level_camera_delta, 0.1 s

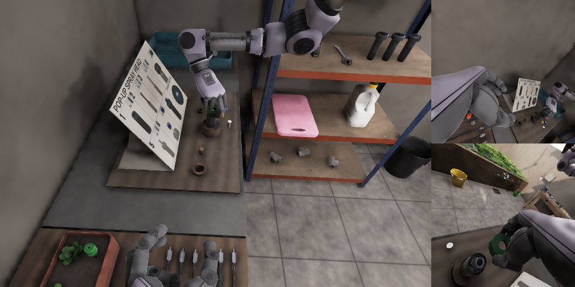R 17 547 678, 0 100 0, 62 0 -79, 43, tips 15 18 124, 23 76 125, 5 76 125, -12 43 56, -28 40 51. L -29 333 128, 19 42 89, 98 0 -21, 52, tips 15 -14 125, 23 -80 126, 5 -81 125, -11 -40 66, -27 -37 60. Base. Camera 1563, 3 73 68, 100 -4 0

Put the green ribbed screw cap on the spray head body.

R499500505500500500485t505541485i498477494m500477493r500500500l500500500 L500500500500500500501t500501500i500500500m500500500r500500500l500500500 B500500500
